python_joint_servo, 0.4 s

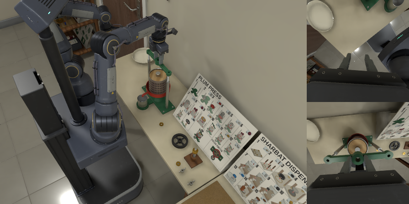R joints -65 41 -53 79 13 80 16, 453 -16 315, 0 0 -100, -1 -100 0, 38. L joints -23 -8 -21 122 -25 68 -34, 305 275 252, 0 0 -100, -71 -70 0, 43. Torso joints 512. Base. Camera -111 -887 1236, 33 54 -78, 85 -53 -1
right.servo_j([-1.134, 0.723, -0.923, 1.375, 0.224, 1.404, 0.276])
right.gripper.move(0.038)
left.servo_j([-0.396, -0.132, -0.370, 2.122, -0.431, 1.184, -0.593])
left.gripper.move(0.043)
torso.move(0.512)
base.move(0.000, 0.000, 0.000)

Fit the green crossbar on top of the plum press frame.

right.servo_j([-1.132, 0.730, -0.916, 1.404, 0.228, 1.369, 0.275])
right.gripper.move(0.000)
